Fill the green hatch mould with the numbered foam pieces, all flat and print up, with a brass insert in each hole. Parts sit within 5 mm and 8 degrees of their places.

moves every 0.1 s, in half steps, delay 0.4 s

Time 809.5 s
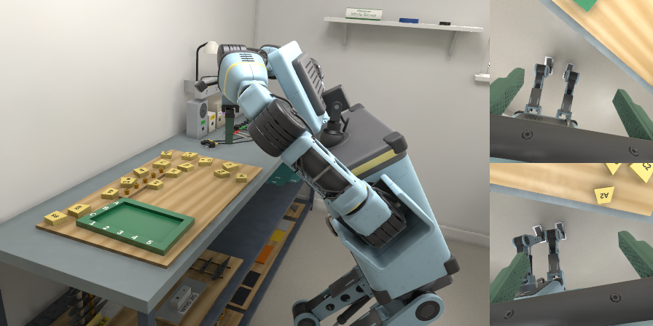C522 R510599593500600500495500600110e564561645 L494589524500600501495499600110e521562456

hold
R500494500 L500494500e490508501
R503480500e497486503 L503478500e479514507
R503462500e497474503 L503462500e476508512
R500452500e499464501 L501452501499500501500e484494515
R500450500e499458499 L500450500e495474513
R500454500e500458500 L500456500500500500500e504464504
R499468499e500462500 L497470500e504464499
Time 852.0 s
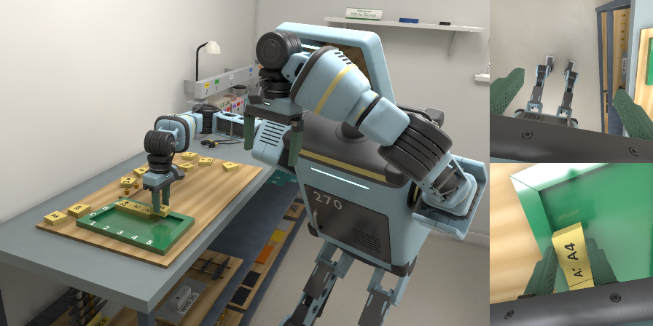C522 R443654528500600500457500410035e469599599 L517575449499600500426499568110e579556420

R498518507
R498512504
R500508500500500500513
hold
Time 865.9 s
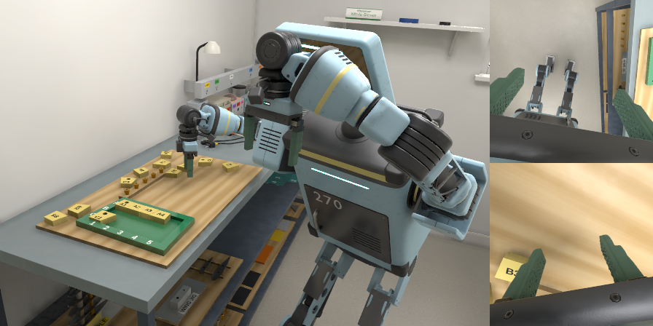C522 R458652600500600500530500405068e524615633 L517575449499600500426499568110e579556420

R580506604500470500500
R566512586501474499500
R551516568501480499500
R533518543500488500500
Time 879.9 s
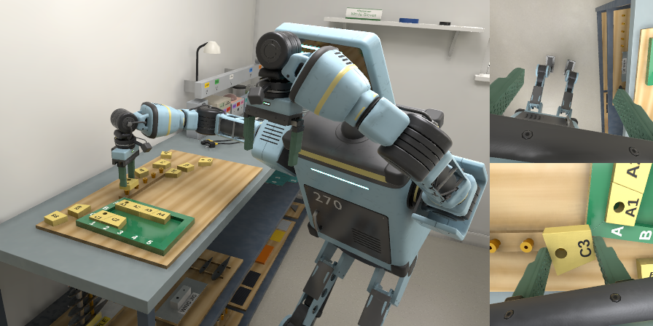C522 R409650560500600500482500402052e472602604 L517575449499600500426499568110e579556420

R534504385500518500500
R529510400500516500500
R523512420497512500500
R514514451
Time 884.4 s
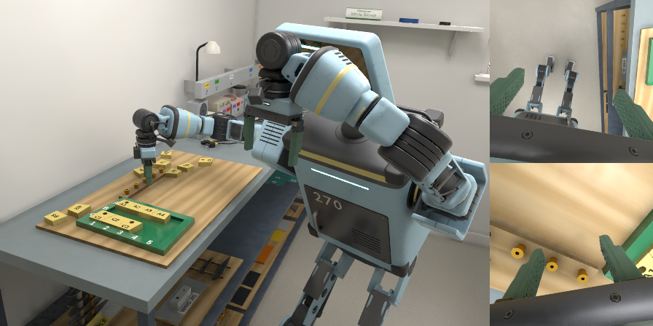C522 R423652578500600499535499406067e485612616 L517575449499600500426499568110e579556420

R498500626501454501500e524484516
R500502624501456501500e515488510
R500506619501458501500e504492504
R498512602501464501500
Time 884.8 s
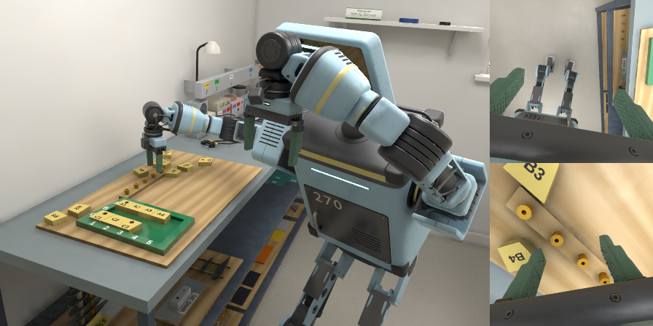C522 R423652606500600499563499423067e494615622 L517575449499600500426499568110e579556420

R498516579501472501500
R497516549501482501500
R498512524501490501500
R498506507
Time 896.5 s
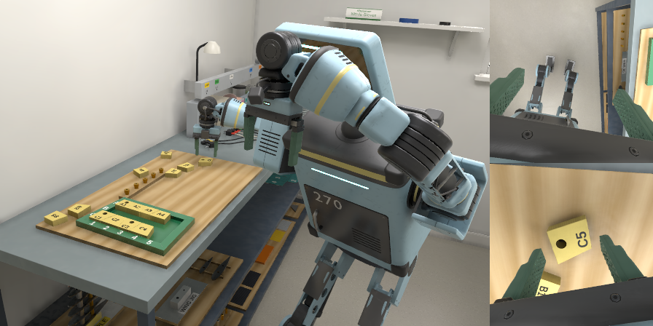C522 R467656656500600500600500490068e540614635 L517575449499600500426499568110e579556420

R499500499
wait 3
R500512500500500500497
R500522500500502500496
R501526501
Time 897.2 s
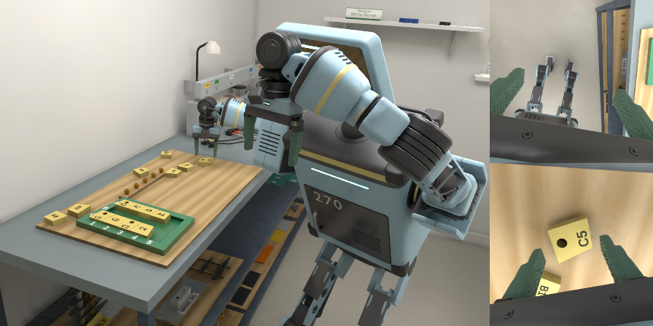C522 R467656655500600500600500490068e539614635 L517575449499600500426499568110e579556420

R501524501500500500497
R500518500
R500510500500500500497
R500506500
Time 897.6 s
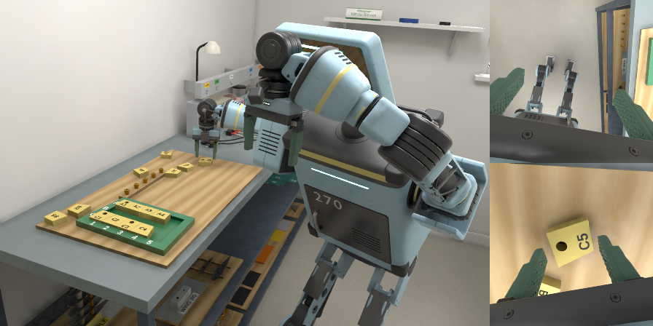C522 R467659655500600500599500490064e540615634 L517575449499600500426499568110e579556420

R500502500500500500497
hold
R500500500500500500497
hold
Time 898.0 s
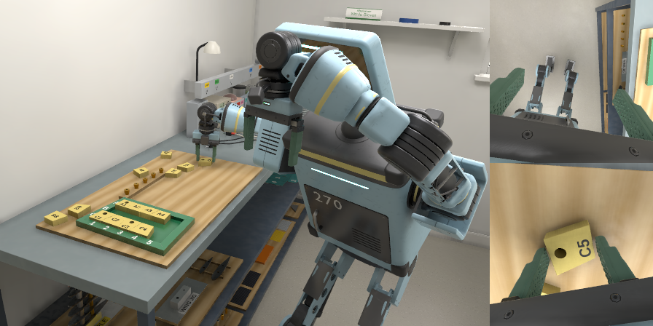C522 R467662655500600500599500490058e540616634 L517575449499600500426499568110e579556420

hold
hold
hold
hold
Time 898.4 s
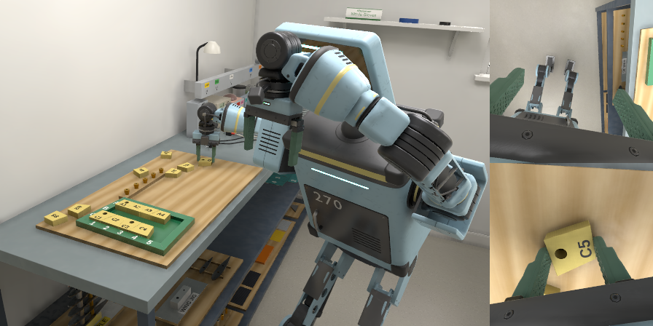C522 R467662655500600500599500490052e540617634 L517575449499600500426499568110e579556420

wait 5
R500498500
R500488500e497502500
R499476499
R500466497
R499460493500502500500
R496462476499508499500
R494466453499518499500
R489476422500528500500
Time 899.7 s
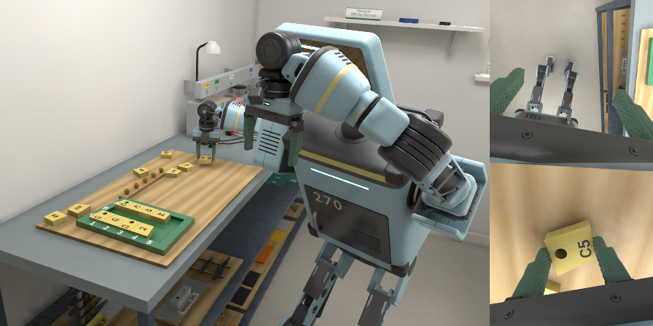C522 R467660655500600500599500490052e540616634 L517575449499600500426499568110e579556420

R487488396500536500500e494502500
R485496379500542497500e489492503
R483500372499546499500e479494501
R482500371500546500500e466502499
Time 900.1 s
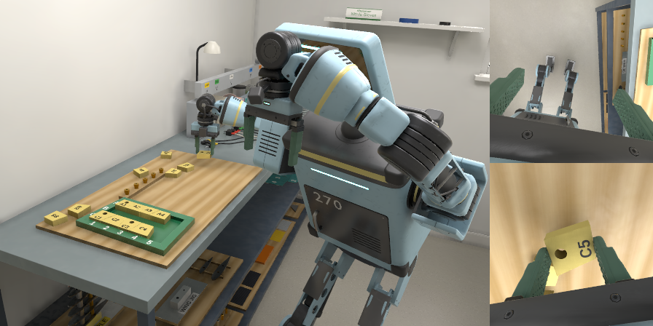C522 R466651648500600500598500480053e539613635 L517575449499600500426499568110e579556420

R482500371500546500500e449506496
R482500371499546499500
R483500369499546499500
R483500369499548499500
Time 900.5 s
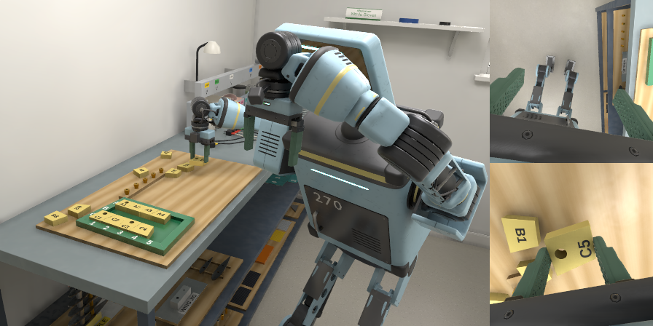C522 R463650625500600500589500455053e537613635 L517575449499600500426499568110e579556420

R482500371500548500500
R482500374500546500500
R482498371500546500500
R483498369500548500500
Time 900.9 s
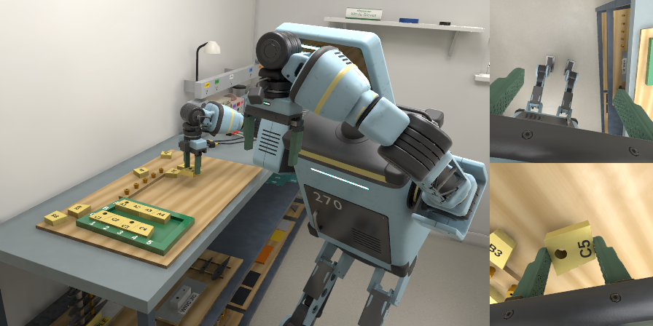C522 R459650594500600500566500424053e524613633 L517575449499600500426499568110e579556420

R483500369500548500500
R482500371499548501500
R482500374499546501500
R483498372500546500500
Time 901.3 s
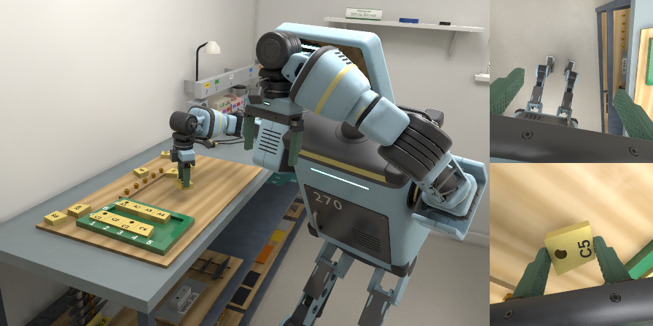C522 R455650566500600501536501407053e502611627 L517575449499600500426499568110e579556420

R483498372500546500500
R482502374499546501500
R483504378499544501500
R487510396499538499500e453482404
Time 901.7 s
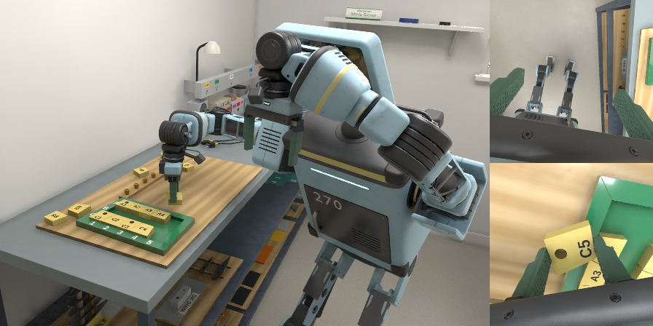C522 R451650538500600500502500400053e479604612 L517575449499600500426499568110e579556420

R489514419500530500500e468492426
R493514449499520501500e483496453
R495510474499510501500e492498480
R499506493e497502494
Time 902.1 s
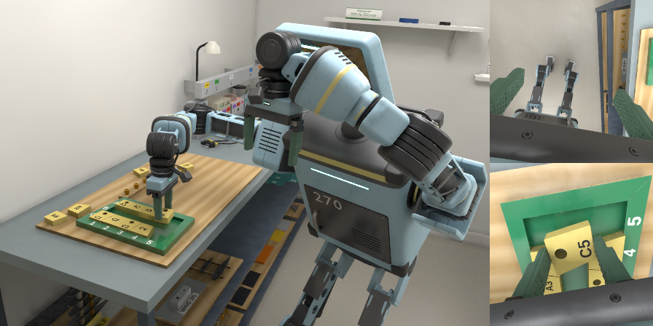C522 R448650511500600501470501405053e463596588 L517575449499600500426499568110e579556420

hold
R500500500
hold
hold
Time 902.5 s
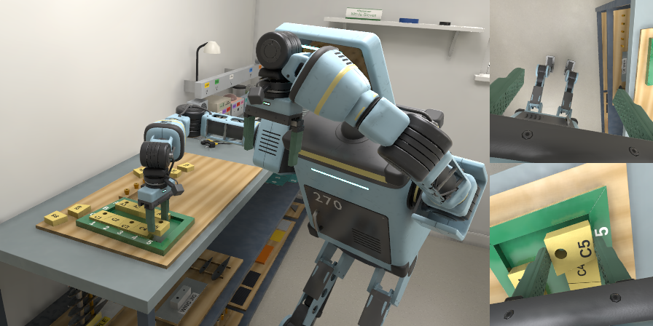C522 R446653501500600500458501409053e458595577 L517575449499600500426499568110e579556420

hold
R499502501
R499504501
R499508501e500496503
R500512500e500494503
R500516500e499498501
R500522500500500500500e499504501
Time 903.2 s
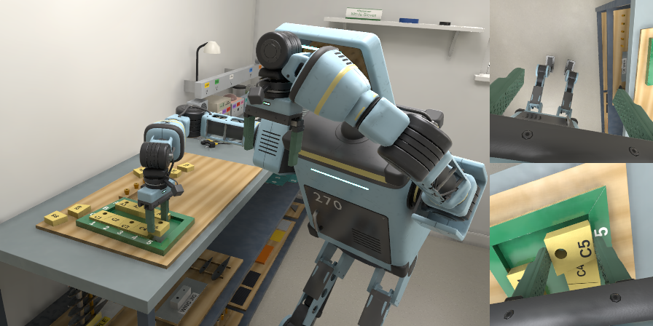C522 R446654501500600500458500409053e458595576 L517575449499600500426499568110e579556420

R500522497e496502496
R500518494e499500496
R499512496e499502496
R499506499500500500508
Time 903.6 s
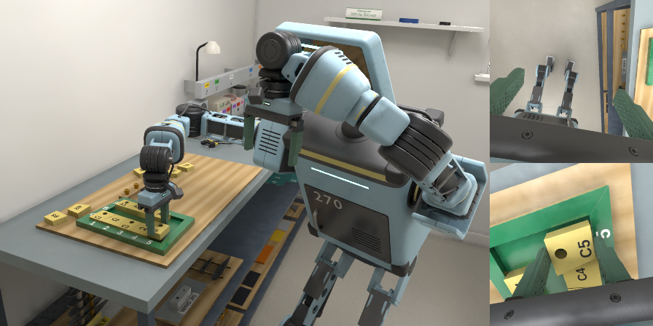C522 R446657501500600500458500409053e458595576 L517575449499600500426499568110e579556420

R500502500
R500500500
hold
hold
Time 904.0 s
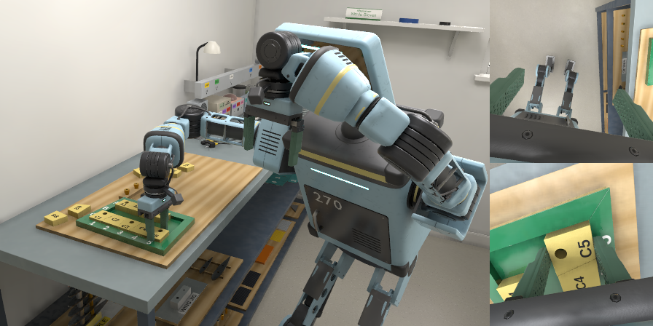C522 R446660501500600500458500409053e458595576 L517575449499600500426499568110e579556420

hold
R500468500
R500438500
R501422499
R500428500
R500450500
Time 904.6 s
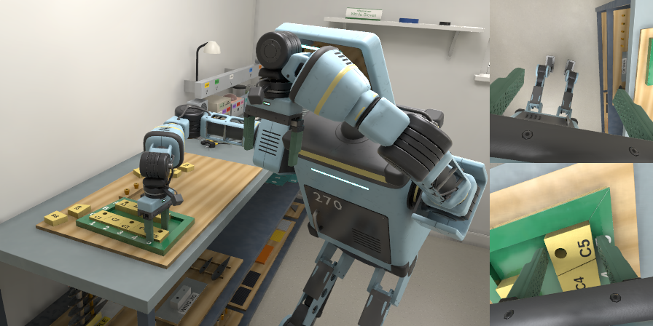C522 R446660501500600500458500409061e458595575 L517575449499600500426499568110e579556420

R500478500500502500500
R499494499
hold
hold
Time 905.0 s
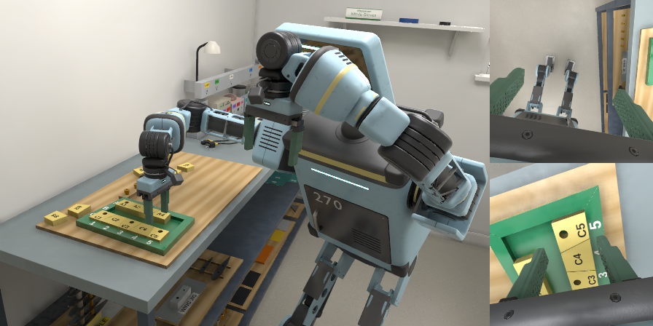C522 R446646501500600500458500409061e459591576 L517575449499600500426499568110e579556420

hold
B500498500
B499494502
B498488505
B498481508
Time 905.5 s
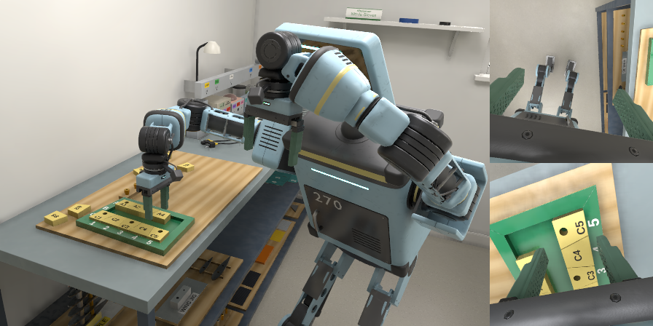C522 R446643500500600500457500410061e459590576 L517575449499600500426499568110e579556420

B497475509
R497502503 B497471511
B496468512
B496466513
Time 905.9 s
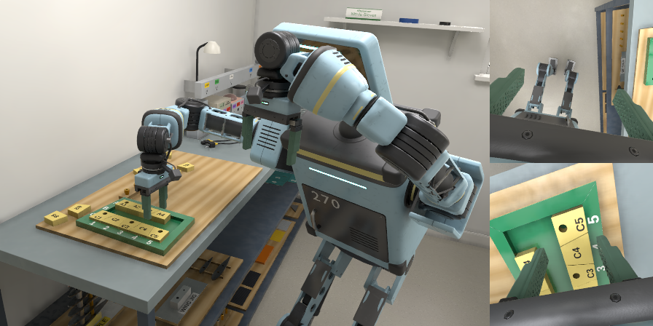C522 R444643501500600500458500409061e457590577 L516575451499600500426499567110e578556422

B496465513
B497466513
B497469512
B497472511
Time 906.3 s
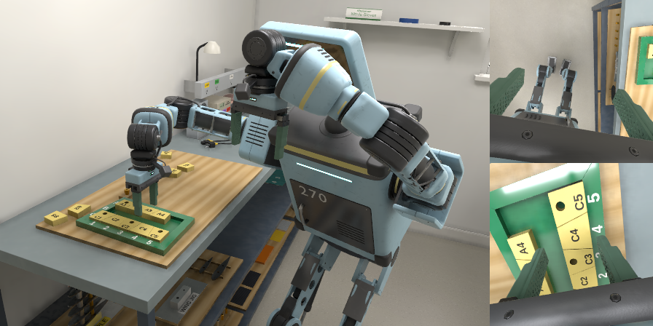C522 R436643506500600500461500408061e447590582 L509575458499600500424499564110e574556430

B497477509
B498482507
B498488505
hold
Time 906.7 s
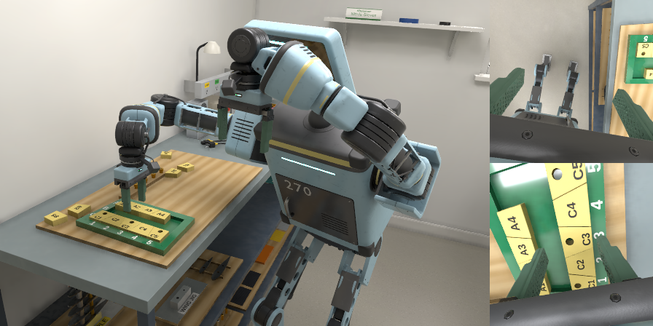C522 R426643511500600500465500406061e435590587 L502575466499600500421499561110e567556440

hold
hold
hold
hold
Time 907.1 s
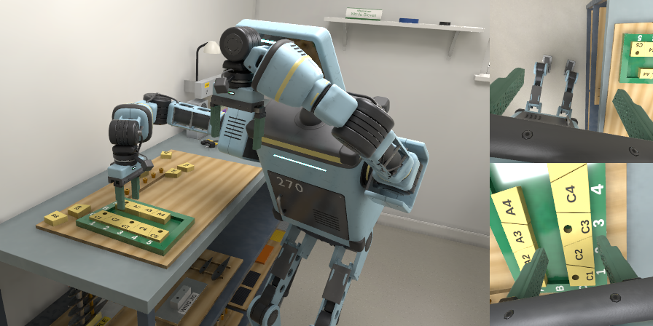C522 R422643513500600500466500406061e428590589 L498575470499600500420499560110e564556446

hold
hold
hold
R500500506500500500497
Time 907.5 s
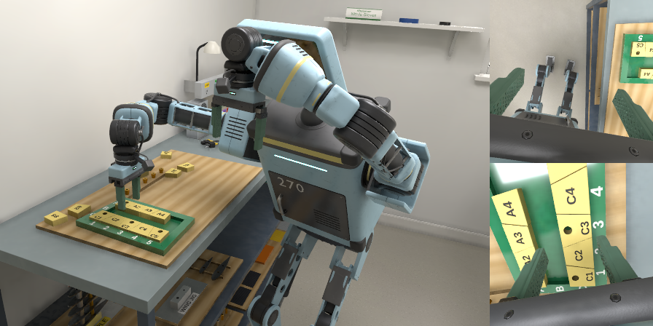C522 R423643513500600500466500406061e428590589 L499575469499600500420499560110e564556446

R500502517500500500496
R500504544500498500500
R500504569500496500500
R499504598500494500500
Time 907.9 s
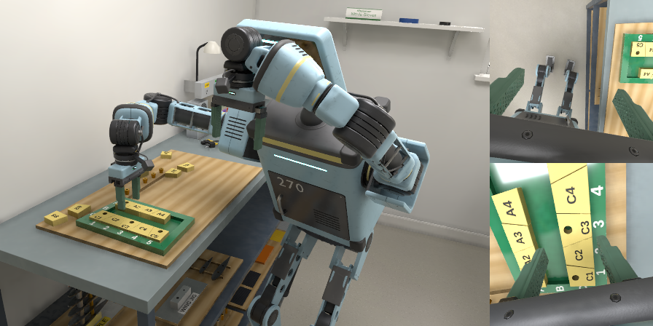C522 R423643513500600500466500406060e428590589 L499575469499600500420499560110e564556446

R500506616500494500500
R498510626500494500500
R498510626501494499500
R500510627501492499500e570556596
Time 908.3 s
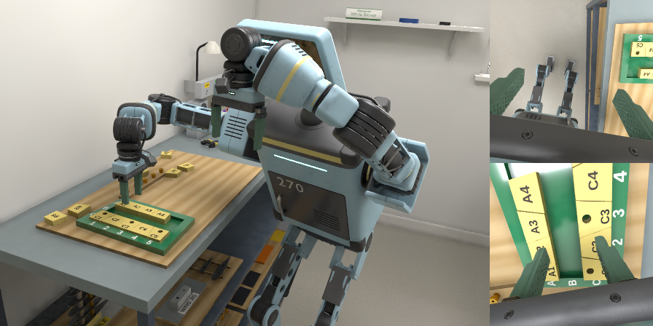C522 R423643522500600500468500405057e430592598 L499575469499600500420499560110e564556446

R498510626500492500500
R498512626500494500500
R498512626501494499500e590532574
R500514624503494500500e593504569
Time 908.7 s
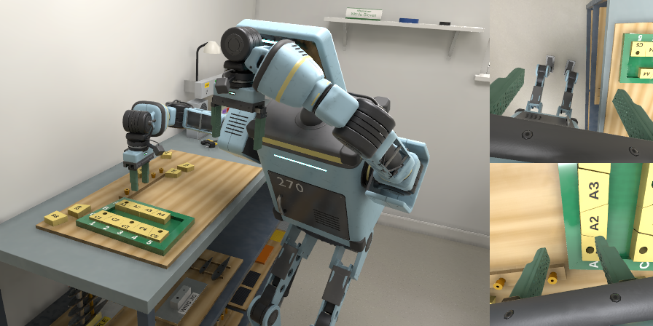C522 R422645548500600499472499404057e441603621 L499575469499600500420499560110e564556446

R498512626501494501500e595500559
R500510627500494500500e592510548
R498512626500494500500e584514536
R500514624500492500500e576510527
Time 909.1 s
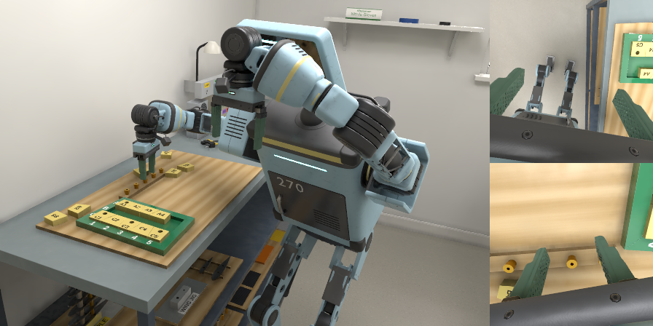C522 R422648579500600499478499403057e459613639 L499575469499600500420499560110e564556446

R498512626501492501500
R498510626501494501500
R498510623500494500500
R498512626501492499500
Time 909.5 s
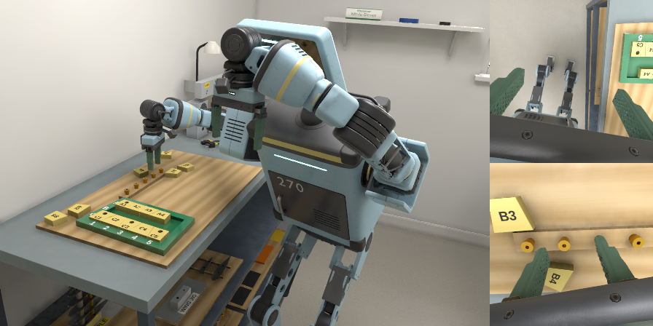C522 R422650603500600499481499402057e479615650 L499575469499600500420499560110e564556446

R498512626503492500500
R498508623501494501500
R499506617501494501500
R498506602501494501500
